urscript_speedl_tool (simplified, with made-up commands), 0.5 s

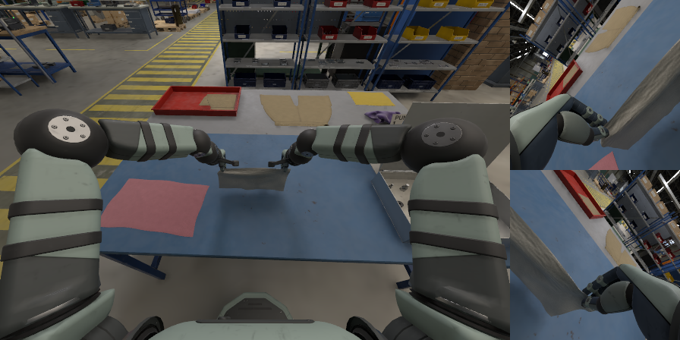R 122 519 465, 0 100 0, 0 0 100, 0, tips 12 30 106, 21 41 105, 4 42 107, -8 36 47. L -132 518 466, 0 100 0, 1 0 -100, 0, tips 13 -30 105, 20 -41 105, 6 -41 106, -8 -36 46. Base. Head 0 49. Camera 685, 0 75 66, 100 0 0

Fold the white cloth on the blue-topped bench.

right: speedl(in_tool([-0.001, -0.052, 0.050, 0.00, 0.00, 0.00]), a=5)
right: rq_move(255)
right: set_thumb([0.000, 0.000, 0.000])
right: set_index([0.000, 0.000, 0.000])
right: set_middle([0.000, 0.000, 0.000])
right: set_ring([0.000, 0.000, 0.000])
left: speedl(in_tool([-0.001, 0.053, 0.049, 0.00, 0.00, 0.00]), a=5)
left: rq_move(255)
left: set_thumb([0.000, 0.000, 0.000])
left: set_index([0.000, 0.000, 0.000])
left: set_middle([0.000, 0.000, 0.000])
left: set_ring([0.000, 0.000, 0.000])
set_base([0.000, 0.000, 0.000])
set_head([0.00, 0.00])
